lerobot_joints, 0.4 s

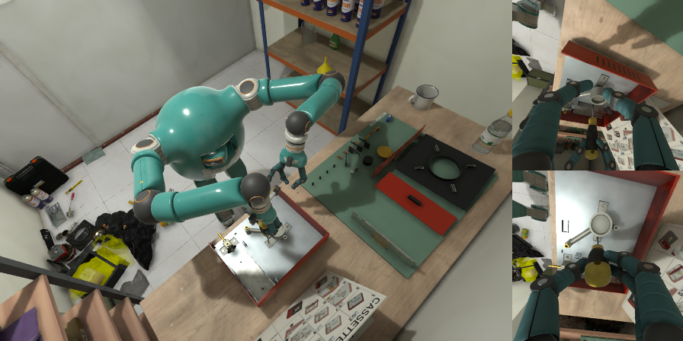R joints 130 45 -77 73 -71 102 -138, 546 -63 195, 0 -1 -100, 96 29 0, 22, tips 0 -21 144, 12 17 146, -12 20 146. L joints 111 70 -57 114 -76 84 98, 473 101 167, 17 -32 -93, 90 44 2, 42, tips 0 15 146, 12 -15 147, -12 -74 146. Torso joints 409. Base. Camera 836 -185 972, -50 24 -83, 60 79 -13
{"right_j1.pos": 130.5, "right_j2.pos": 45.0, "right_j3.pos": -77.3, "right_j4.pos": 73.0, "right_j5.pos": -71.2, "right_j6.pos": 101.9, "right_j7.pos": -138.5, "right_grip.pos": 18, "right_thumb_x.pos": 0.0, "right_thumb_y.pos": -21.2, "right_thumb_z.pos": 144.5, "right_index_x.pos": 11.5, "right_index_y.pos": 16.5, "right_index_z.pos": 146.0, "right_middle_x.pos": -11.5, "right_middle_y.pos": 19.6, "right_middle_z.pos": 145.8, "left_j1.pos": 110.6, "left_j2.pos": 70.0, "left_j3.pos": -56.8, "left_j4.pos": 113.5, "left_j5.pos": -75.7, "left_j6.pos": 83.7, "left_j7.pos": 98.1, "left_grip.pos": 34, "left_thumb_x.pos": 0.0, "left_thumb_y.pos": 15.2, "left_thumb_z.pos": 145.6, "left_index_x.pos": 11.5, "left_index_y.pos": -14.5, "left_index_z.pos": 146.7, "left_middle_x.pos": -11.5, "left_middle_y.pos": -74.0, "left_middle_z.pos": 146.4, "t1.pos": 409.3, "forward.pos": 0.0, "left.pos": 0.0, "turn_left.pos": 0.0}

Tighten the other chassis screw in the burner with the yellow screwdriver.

{"right_j1.pos": 132.4, "right_j2.pos": 45.3, "right_j3.pos": -81.2, "right_j4.pos": 72.7, "right_j5.pos": -68.8, "right_j6.pos": 99.9, "right_j7.pos": -92.7, "right_grip.pos": 6, "right_thumb_x.pos": 0.0, "right_thumb_y.pos": 14.1, "right_thumb_z.pos": 125.4, "right_index_x.pos": 11.5, "right_index_y.pos": -15.5, "right_index_z.pos": 129.0, "right_middle_x.pos": -11.5, "right_middle_y.pos": -12.5, "right_middle_z.pos": 129.7, "left_j1.pos": 110.5, "left_j2.pos": 70.0, "left_j3.pos": -56.9, "left_j4.pos": 113.5, "left_j5.pos": -75.8, "left_j6.pos": 83.6, "left_j7.pos": 98.1, "left_grip.pos": 34, "left_thumb_x.pos": 0.0, "left_thumb_y.pos": 14.6, "left_thumb_z.pos": 145.7, "left_index_x.pos": 11.5, "left_index_y.pos": -14.1, "left_index_z.pos": 147.0, "left_middle_x.pos": -11.5, "left_middle_y.pos": -74.1, "left_middle_z.pos": 146.4, "t1.pos": 409.9, "forward.pos": 0.0, "left.pos": 0.0, "turn_left.pos": 0.0}
